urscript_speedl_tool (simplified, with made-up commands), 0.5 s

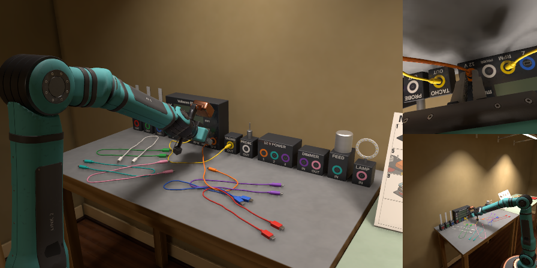R 6 514 1346, 49 59 65, -80 0 60, 11. Camera 561, -1 34 94, 100 3 0

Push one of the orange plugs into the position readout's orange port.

speedl(in_tool([-0.013, 0.000, 0.016, 0.00, 0.00, 0.00]), a=5)
rq_move(255)
